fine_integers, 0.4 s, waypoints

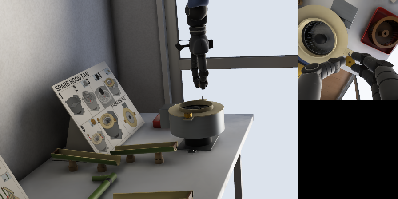R 745 -384 993, -1 0 -100, 54 -84 0, 12, tips 0 -17 175, 15 16 177, -15 17 177. Base. Camera 37 1237 1412, 48 -84 -26, -87 -48 -9
74505,-38423,99306,30136,8824,-165,1162,0,-1742,17492,1517,1643,17673,-1517,1698,17694,0,0,0

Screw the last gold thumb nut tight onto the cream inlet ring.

74457,-38397,96304,30104,8804,-89,0,0,-328,16899,1517,450,17223,-1517,356,17199,5,11,2
